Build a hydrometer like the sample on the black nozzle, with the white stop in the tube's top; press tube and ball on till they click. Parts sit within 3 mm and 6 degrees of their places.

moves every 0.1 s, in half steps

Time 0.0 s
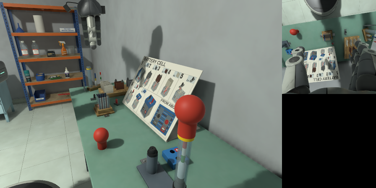C522 R444512443500600500472500596152t500408676i530590678m500590678r470590678e367410390

hold
B501500503
B505500512
B510500525
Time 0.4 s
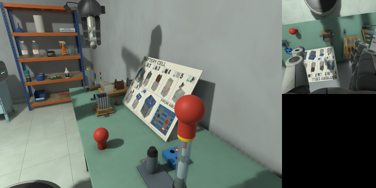C522 R444512446500600500470500595152t500408676i530590678m500590678r470590678e368410391

B514500537
R499500503 B518501548
R499500503 B522501557
B525501563
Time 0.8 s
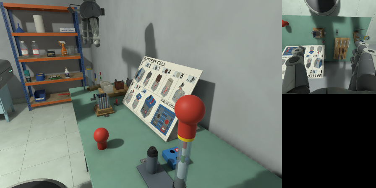C522 R438512466500600500455500590152t500408676i530590678m500590678r470590678e372410399

B527502568
R498500501 B528502573
B529502574
B529502574
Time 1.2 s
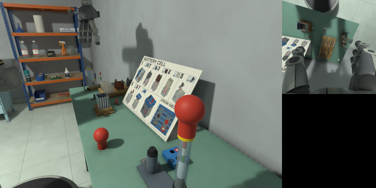C522 R426513494500600500436500577152t500408676i530590678m500590678r470590678e376410413

B528502572
B527502567
B524502560
B521501552
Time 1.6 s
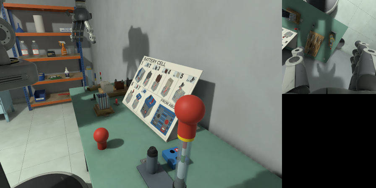C522 R409513516500600500422500563152t500408676i530590678m500590678r470590678e377410427

B517501543
R502498499 B513501534
B508501522
R501500497 B504500510
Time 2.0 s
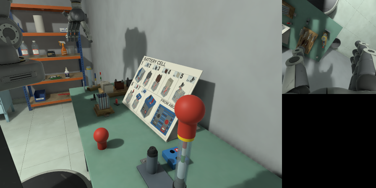C522 R401513524500600500417500555152t500408676i530590678m500590678r470590678e377410434

R503500497
hold
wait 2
Ri500501499r500501499
Ri500509496r500509496
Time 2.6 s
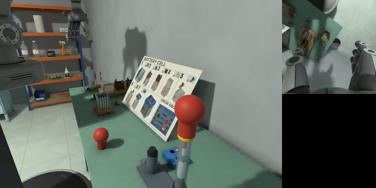C522 R401513524500600500417500555152t500408676i530590678m500590678r470590678e377410434

Ri500517491r500517491
Ri500526485r500526485
Ri500521487r500521487
Ri500514490r500515490
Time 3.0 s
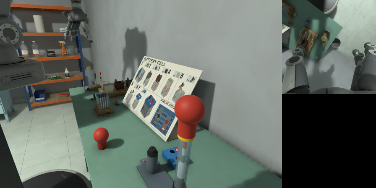C522 R401513524500600500417500555152t500407676i530615664m500590678r470615664e377410434

Ri500509492r500509492
Ri500506495
Rr500503497
R502502499500502500500t500507500m500494500
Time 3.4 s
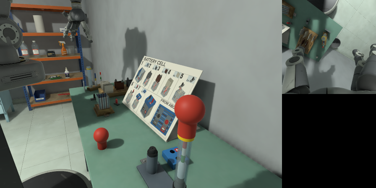C522 R401513524500600500417500555152t500407676i530625657m500590678r470624657e377410434

R504508499498506501500t500512500m500488500
R506518498499512503500t500511500m500489500
R508528498497520503500t500509499m500490499
R511536496497526505500t500507499m500489499
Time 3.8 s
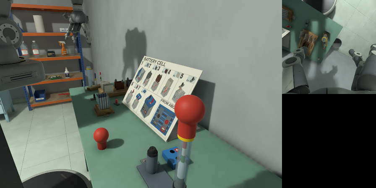C522 R402516523499600498422500563132t500420676i530625657m500576678r470625657e378411436

R513542496498530507500t500507500m500489500
R515548495496534508500t500507500m500488500
R515548495496536508500t500507500m500488500
R515548495498534507500t500508500m500488500
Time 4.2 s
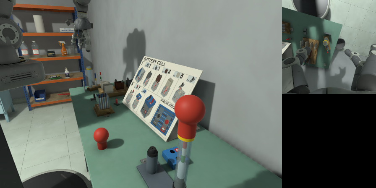C522 R405527523492600497441498581109t500429676i530625657m500561678r470625657e381413442

R515548495500534506500t500508499m500488500
R515548495500534506500t500508499m500488500
R513544494498532507500t500509500m500488500
R511540494500528506500t500509500m500488500
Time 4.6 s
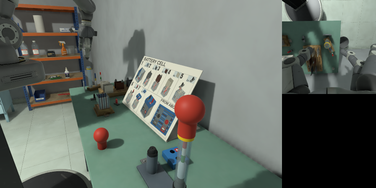C522 R408536522487599498461497592088t500436676i530625657m500548678r470625657e384416446

R511534496502524506500t500510500m500488500
R510528497501520504500t500510500m500495500
R508522498501516502500t500510500m500495500
R505516496501512502500t500512500m500496500
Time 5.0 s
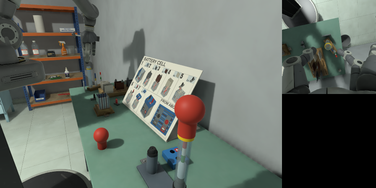C522 R410543521483599501479496598067t500447676i530625657m500537678r470625657e387417449

R503510497501508502500t500512500
Rt500512500
R500502500t500507499i500498502m500488497r500498502
R500500500500500500500t500502500i500500499m500499500r500500501
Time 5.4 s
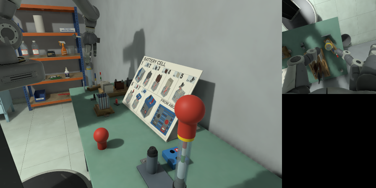C522 R411545521482598502484495599046t500461676i530624657m500531677r470624657e387418449

Rt500506499i500499500m500493499
Rt500502500i500501499m500506501
R500506500t500502500m500505501r500500499
R500518500r500502498
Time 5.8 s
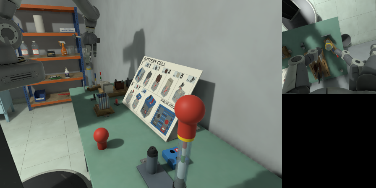C522 R411546521482598502484495599044t500464675i530625657m500531678r470622659e387418449

R500534500r500504497
R498548501
R498552501r500502498
R500544500
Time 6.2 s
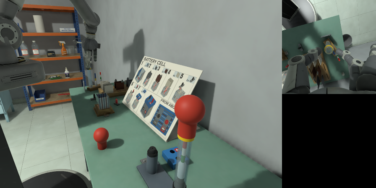C522 R411555521482598501484496599045t500464675i530625657m500533678r470625657e390421454

R499534498
R499522498
R500512500
R498504501
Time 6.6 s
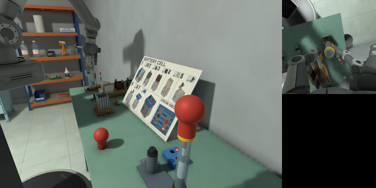C522 R411561521482598502484496599045t500464675i530625657m500533678r470625657e391423457

hold
R500500500
hold
Rt500504500m500495500
hold
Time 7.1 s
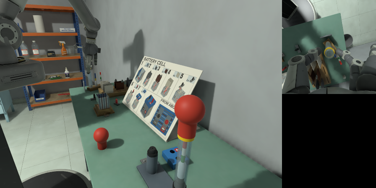C522 R411561521482598502484495599044t500465675i530625657m500532678r470625657e391423457

Rt500504500m500495500
Rt500504500m500495500
Rt500504500m500495500
Rt500504500m500495500
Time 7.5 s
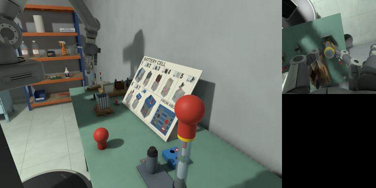C522 R411561521482598502484495599032t500470675i530625657m500526678r470625657e391423457

Rt500504501m500495500
Rt500504501m500495500
Rt500504500m500495500
Rt500506500m500495500
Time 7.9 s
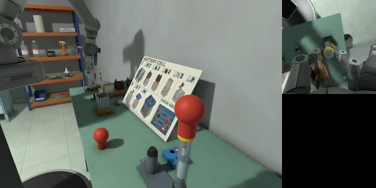C522 R411561521482598502484495599023t500474676i530625657m500521678r470625657e391423457

Rt500512496i500498502m500481493r500498502
Rt500527487i500493506m500459477r500493506
Rt500540477i500493506m500443458r500493506
Ri500492506m500443457r500492506
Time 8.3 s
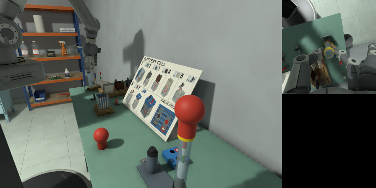C522 R411561521482598502484495599018t500478675i530619662m500519678r470619662e391423457

R500496500t500540478i500492506m500442457r500492506
R500488500t500539478i500492506r500492506
R500478500i500492505r500492505
R499470498i500492505r500492505
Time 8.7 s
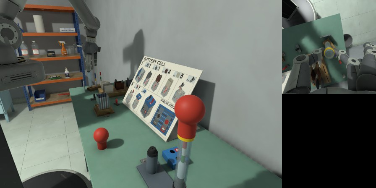C522 R411559521482598502484495599017t500478675i530611668m500519678r470611668e391422456

R499468498i500492505r500492505
R500470500i500492505r500492505
R501476502
R500484500
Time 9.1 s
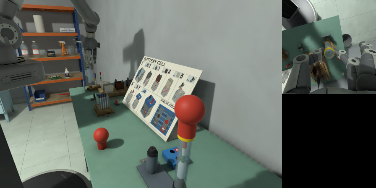C522 R410552521482598502484495599017t500478675i530600674m500519678r470600674e389420452

R500490500
hold
hold
hold
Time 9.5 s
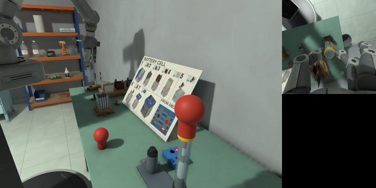C522 R410551521482598502484495599017t500478675i530599675m500519678r470599675e389419452

R502486499
R501468497
R503446495
R505432488500502500500
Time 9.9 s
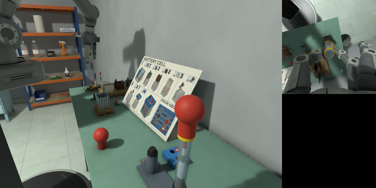C522 R411542520483598502484495599017t500478675i530599675m500519678r470599675e387417448

R516420470500504500500
R528416449498506501500
R540434427499508503500
R549458409501510502500
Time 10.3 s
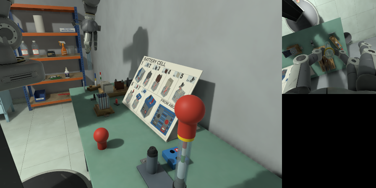C522 R416527510482598503488495599017t500478675i530599675m500519678r470599675e383411434

R555480401498512501500
R555494397498512501500
R557500396498512501500
R557500396498512501500
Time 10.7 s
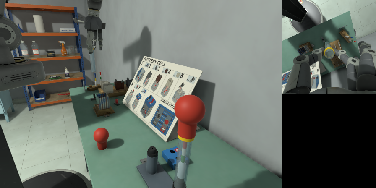C522 R430525484482598505499494600017t500478675i530599675m500519678r470599675e381408422

R557502396497512499500
R556502398497512499500
R556500398498512501500
R557500396500512500500
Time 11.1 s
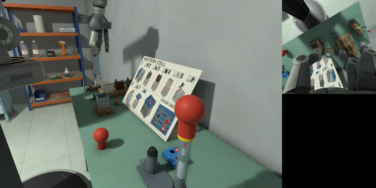C522 R441525464483598507507494600017t500478675i530599675m500519678r470599675e380407416

R555502397499512498500
R555500397497512499500t500538479i500499500m500442456
R556500398498512501500
R556500398498512501500
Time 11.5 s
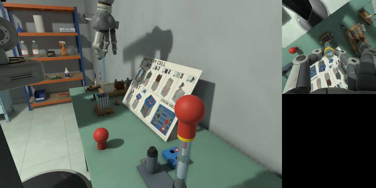C522 R455525438483598509518494598017t500478675i530598675m500519678r470599675e383407413

R556500398497512499500i500498501
R556500398499512498500
R556500398499512498500
R557500396497512499500
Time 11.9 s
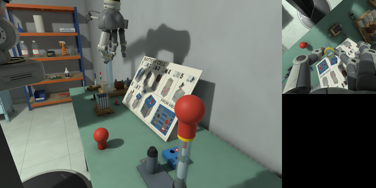C522 R468525415485598511527494596017t500478675i530596676m500519678r470599675e391409414

R555502397498512501500
R556502398500512500500e563520507
R556500398499512498500
R556500398497510499500
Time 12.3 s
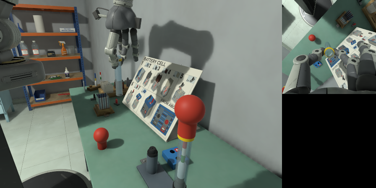C522 R480525392486598512536494593017t500478675i530596676m500519678r470599675e405413414

R554500397497512499500
R555500397499512498500
R555500397499512498500
R556502398499512498500
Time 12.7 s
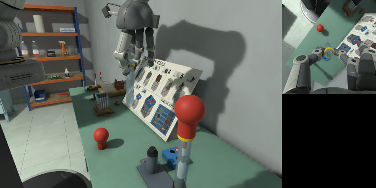C522 R493525369487598513544494590017t500478675i530596676m500519678r470599675e421421409

R556502398499512498500
R554502399499514498500
R554508399499520498500
R553516402499526498500
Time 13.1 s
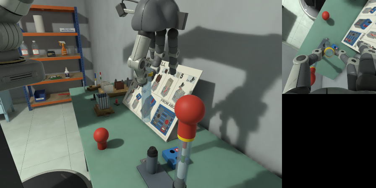C522 R504526349488598515553494584017t500478675i530596676m500519678r470599675e436434397

R543526417499534498500e549564451
R531534440499540498500
R520534464499540498500
R510532480499536496500
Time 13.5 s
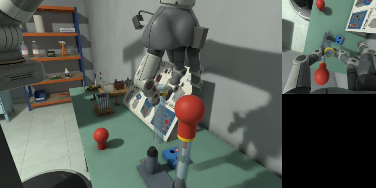C522 R512534334494598518577493564017t500478675i530596676m500519678r470599675e444446387

R505528490497532497500
R501524497499526498500
R500520500499520498500i500499500m500441455
R499516498500516500500
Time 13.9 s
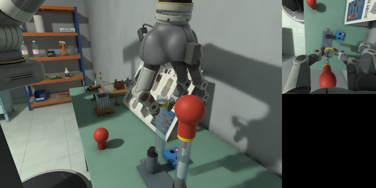C522 R512539333498598518587493548017t500478675i530595676m500519678r470599675e445447388

R501508502500510500500
R501506502499506498500
hold
hold
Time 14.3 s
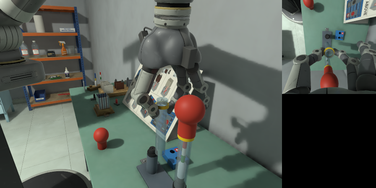C522 R512540333499598518589492544017t500478675i530595676m500519678r470599675e446447388

hold
hold
R495500510
R488502523
R485506532
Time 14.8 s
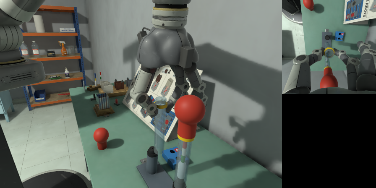C522 R511541335499598518589492545017t500478675i530595676m500519678r470599675e445446390

R484508535
R488516527
R492522515
R496524508501500502500
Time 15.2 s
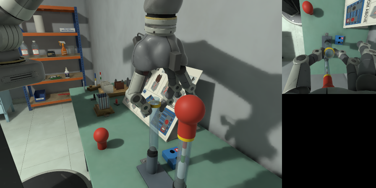C522 R508544341499598518589492545017t500478675i530595676m500519678r470599675e443443395

R499522503
R498524501
R498526501t500539478i500499500m500442458
R499526503
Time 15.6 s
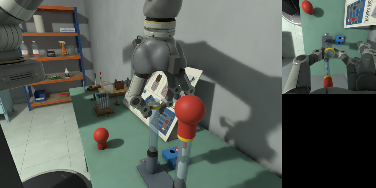C522 R508545341500598518589492544017t500479674i530595676m500520677r470599675e444443394

hold
hold
R499514503
R499502503
R499496503
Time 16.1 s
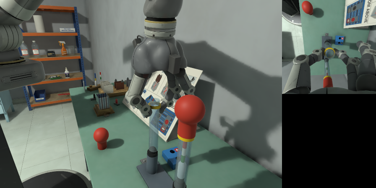C522 R508545341499598518589492545017t500479674i530594676m500520678r470599675e444443395

R497492503
R497490503e501498510
Re500498508
R501498502
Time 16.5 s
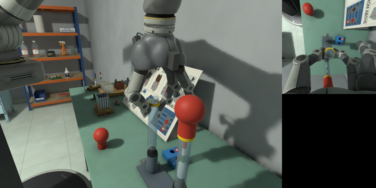C522 R508543342499598518589493544017t500479674i530594676m500520678r470599675e443443396

hold
hold
hold
R501502497502500499500
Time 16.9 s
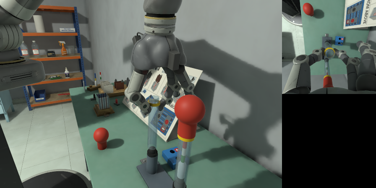C522 R508543342499598518589493544017t500479674i530594676m500520678r470599675e443443396

R503502495504500499500
R501504496
R500508500502502499500
R499510503
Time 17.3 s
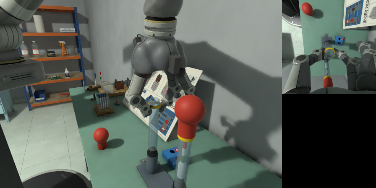C522 R508544341499598520589491544017t500479674i530594676m500520678r470599675e444443394

R500512500500500500500
R500512500
R500512500
R500510500
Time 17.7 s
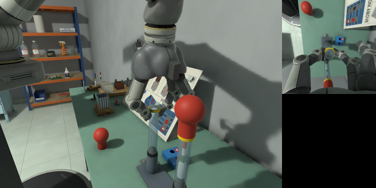C522 R508547341499598520589491544017t500479674i530594676m500520678r470599675e445444394

R500508500
hold
hold
R500514500
R500520500
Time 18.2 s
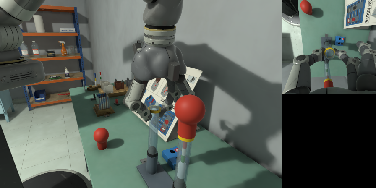C522 R508547341500598520589491544017t500479674i530594676m500520678r470599675e445445393

R499526503
R499532503
hold
hold
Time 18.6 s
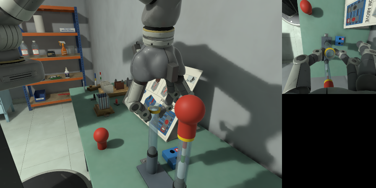C522 R508548341500598520589491544017t500480673i530594676m500520678r470599675e445445393

R501522502
R501516502
R501512502
R501508502
R501506502
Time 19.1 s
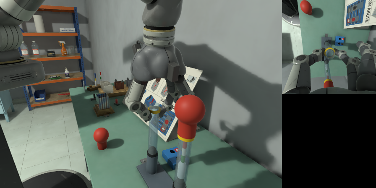C522 R508548341500598520589491544017t500480674i530594676m500520678r470599675e445445393

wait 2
R501502502t500520492m500466484
R501498502t500501500m500499500
R500498500t500499500m500501500
R500498500t500498500m500502500
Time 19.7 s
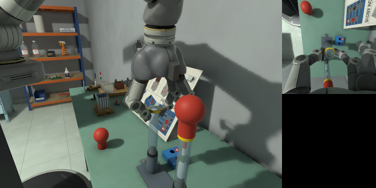C522 R508547341500598520589491544022t500478675i530594676m500523679r470599675e444444393

R500496500t500497499m500502499
R500494500t500491500i500509496m500508499r500507496
R500486500t500487501i500516491m500511500r500514491
R500478500i500517491m500508500r500514491
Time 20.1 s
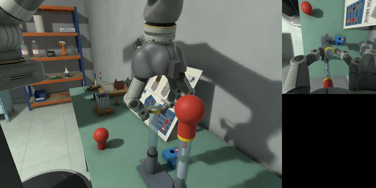C522 R508546341499598520589491544032t500472674i530599674m500528678r470603673e444444393

R498470501t500495501i500516490r500514490
R498466501i500513491r500512490
R500468500i500511491r500509492
R500474500r500506495
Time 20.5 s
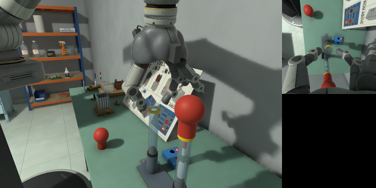C522 R508539341500598520589491544045t500465675i530620661m500533678r470621660e442441394

R500484500
R500490500i500502498
hold
hold
